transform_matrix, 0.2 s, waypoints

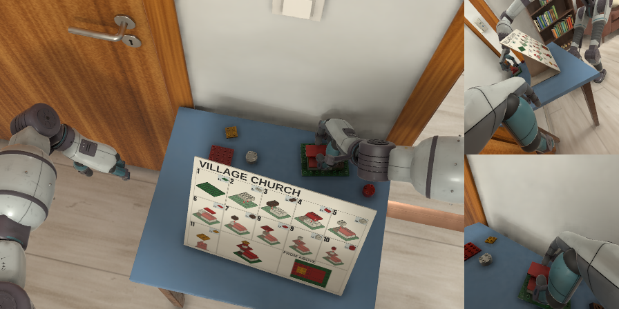R 728 -211 58, 7 36 -93, 96 -28 -4, 14, tips 24 34 134, 26 80 136, 9 56 79. L 810 339 95, 0 0 -100, 40 92 0, 50, tips 21 -10 153, 21 -106 155, 9 -54 93. Base. Camera 227 138 1449, 37 -8 -93, -28 -96 -2
right matrix: 0.278 0.958 0.068 0.728 0.890 -0.283 0.359 -0.211 0.363 -0.039 -0.931 0.058; gripper: 0.014; thumb: 0.024 0.034 0.134; index: 0.026 0.080 0.136; middle: 0.009 0.056 0.079
left matrix: -0.916 0.401 0.004 0.810 0.401 0.916 -0.001 0.339 -0.004 0.001 -1.000 0.095; gripper: 0.050; thumb: 0.021 -0.010 0.153; index: 0.021 -0.106 0.155; middle: 0.009 -0.054 0.093
base: 0.000 0.000 0.000

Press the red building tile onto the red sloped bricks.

right matrix: 0.278 0.958 0.068 0.724 0.889 -0.284 0.359 -0.218 0.363 -0.039 -0.931 0.053; gripper: 0.000; thumb: 0.024 0.042 0.130; index: 0.027 0.070 0.132; middle: 0.009 0.056 0.078
left thumb: 0.021 -0.009 0.153; index: 0.022 -0.106 0.154; middle: 0.009 -0.054 0.092
